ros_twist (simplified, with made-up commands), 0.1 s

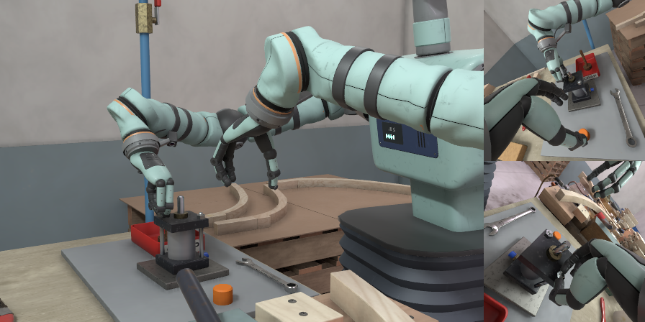R 563 -35 110, 0 0 -100, -20 98 0, 5, tips 14 23 91, 15 46 92, 5 36 62. L 456 132 200, -19 -17 -97, -66 75 0, 60, tips 12 -3 104, 20 -76 105, 5 -75 105. Base. Camera 705 865 346, -30 -94 -15, -95 31 0

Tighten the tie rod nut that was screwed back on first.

right_twist: {linear: {x: -0.003, y: -0.005, z: 0.003}, angular: {x: 0.00, y: 0.00, z: -1.52}}
right_gripper: {position: 0.000}
right_thumb: {thumb_x: 0.000, thumb_y: 0.031, thumb_z: -0.011}
right_index: {index_x: 0.008, index_y: -0.035, index_z: -0.019}
right_middle: {middle_x: 0.000, middle_y: 0.000, middle_z: -0.010}
left_twist: {linear: {x: 0.000, y: 0.000, z: 0.000}, angular: {x: 0.00, y: 0.00, z: 0.00}}
left_gripper: {position: 0.060}
left_thumb: {thumb_x: 0.000, thumb_y: 0.000, thumb_z: 0.000}
left_index: {index_x: 0.000, index_y: 0.000, index_z: 0.000}
left_middle: {middle_x: 0.000, middle_y: 0.000, middle_z: 0.000}
cmd_vel: {linear: {x: 0.000, y: 0.000}, angular: {z: 0.00}}
